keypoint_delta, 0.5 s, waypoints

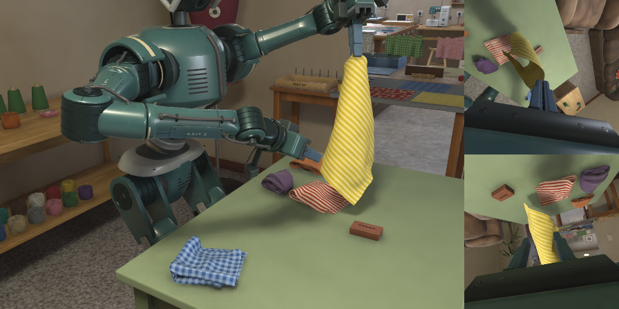R 164 359 952, 65 50 57, -66 0 75, 47. L 288 148 1060, 3 93 -37, 17 -37 -91, 2. Base. Camera 1362, -1 35 94, 100 2 0

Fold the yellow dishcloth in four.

R482497535514503447542502466 L509501479525502510519499500 B500500500
